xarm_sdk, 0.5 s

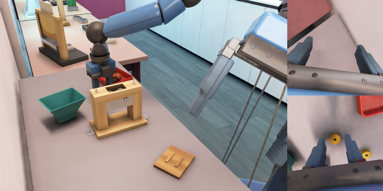R 590 -290 38, 0 0 -100, -93 -36 0, 42. L 473 339 321, 56 18 -81, 75 -53 40, 94. Base. Camera 631 536 504, -20 -84 -51, -97 24 -1
right.set_servo_cartesian([589.5, -289.8, 37.6, -180.0, -0.1, -68.7])
right.set_gripper_position(383)
left.set_servo_cartesian([472.6, 339.0, 321.1, 153.7, -25.4, 66.4])
left.set_gripper_position(850)
base.move(0.0, 0.0, 0.0)

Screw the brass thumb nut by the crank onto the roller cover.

right.set_servo_cartesian([590.0, -290.2, 15.6, -179.9, -0.2, -68.7])
right.set_gripper_position(266)
left.set_servo_cartesian([472.7, 339.0, 321.1, 153.7, -25.4, 66.4])
base.move(0.1, 0.0, 0.0)
